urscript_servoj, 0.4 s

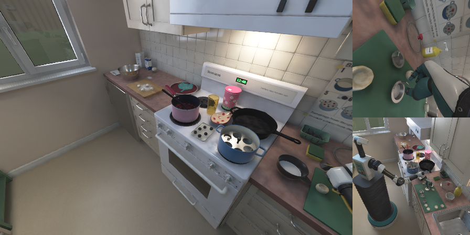R joints 10 53 65 7 -70 34, 334 -749 966, -40 -30 -87, 60 -80 -1, 10, tips 14 29 125, 15 64 126, 7 44 74, -10 40 66, -22 39 59. Torso joints 449. Base. Head 2 38. Camera 77 -4 1564, 79 3 -62, 3 -100 0
servoj([0.1721, 0.9241, 1.1400, 0.1270, -1.2168, 0.5862])
rq_move(227)
set_thumb([0.014, 0.029, 0.125])
set_index([0.015, 0.064, 0.126])
set_middle([0.007, 0.044, 0.074])
set_ring([-0.010, 0.040, 0.066])
set_little([-0.022, 0.039, 0.059])
set_torso([0.449])
set_base([0.000, 0.000, 0.0000])
set_head([0.0344, 0.6641])

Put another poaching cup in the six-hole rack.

servoj([0.1884, 0.8948, 1.0961, 0.0930, -1.1804, 0.5854])
set_index([0.015, 0.065, 0.126])
set_little([-0.021, 0.039, 0.059])
set_base([0.000, 0.000, 0.0002])
